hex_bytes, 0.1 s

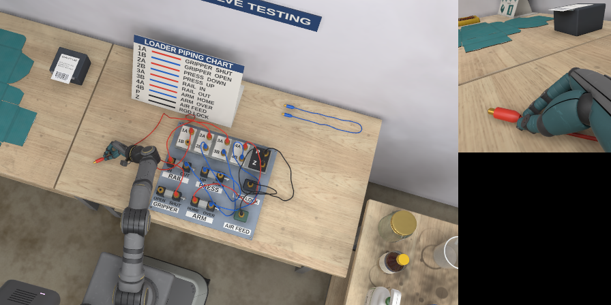R -445 1954 571, -71 62 -34, -43 0 90, 0, tips 14 33 106, 14 46 106, 6 37 62. Base. Camera 1957, 2 96 29, 100 -2 0

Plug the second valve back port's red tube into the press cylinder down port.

800800800800800800FF5800800800800800800800800800800800800
